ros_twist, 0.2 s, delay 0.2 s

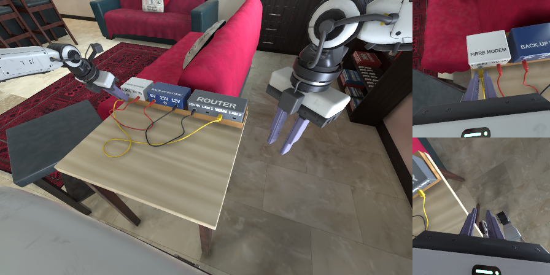R 460 -41 158, 0 0 -100, -59 -81 0, 29. L 582 584 55, 50 2 -87, 5 -100 0, 14. Base. Camera 143 29 483, 62 24 -75, 37 -93 0

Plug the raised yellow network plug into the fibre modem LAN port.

right_twist: {linear: {x: 0.000, y: 0.000, z: 0.000}, angular: {x: 0.00, y: 0.00, z: 0.00}}
right_gripper: {position: 0.029}
left_twist: {linear: {x: 0.038, y: -0.001, z: 0.008}, angular: {x: 0.00, y: -0.09, z: -0.02}}
left_gripper: {position: 0.000}
cmd_vel: {linear: {x: -0.001, y: 0.000}, angular: {z: 0.00}}
